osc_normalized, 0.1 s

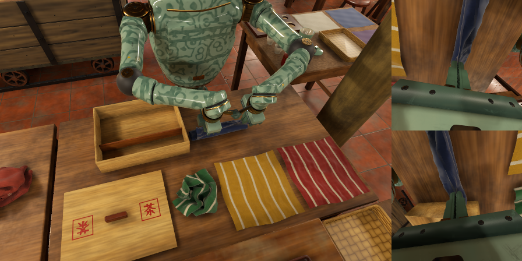R 491 -72 97, -27 0 -96, 96 -1 -27, 2. L 491 93 96, -29 0 -96, -96 0 29, 2. Base. Camera 1003 -285 813, -57 19 -80, 28 96 3

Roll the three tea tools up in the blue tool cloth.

[0.034, 0.002, -0.041, -0.005, 0.023, 0.000, 0.97, 0.031, 0.000, -0.041, 0.004, 0.018, 0.000, 0.96, 0.000, 0.000, 0.000]
